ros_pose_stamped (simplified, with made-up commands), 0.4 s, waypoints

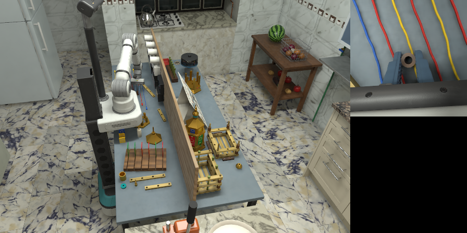R 206 426 22, -15 -43 -89, -94 33 0, 19. Base. Camera 11 -1532 1369, 20 74 -64, 97 -26 0
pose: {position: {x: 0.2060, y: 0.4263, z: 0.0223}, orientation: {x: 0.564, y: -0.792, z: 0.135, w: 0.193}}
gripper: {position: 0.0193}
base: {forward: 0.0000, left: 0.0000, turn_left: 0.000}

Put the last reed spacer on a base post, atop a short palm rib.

pose: {position: {x: 0.2066, y: 0.4201, z: 0.0697}, orientation: {x: 0.561, y: -0.795, z: 0.132, w: 0.190}}
gripper: {position: 0.0094}
base: {forward: 0.0000, left: -0.0001, turn_left: 0.000}
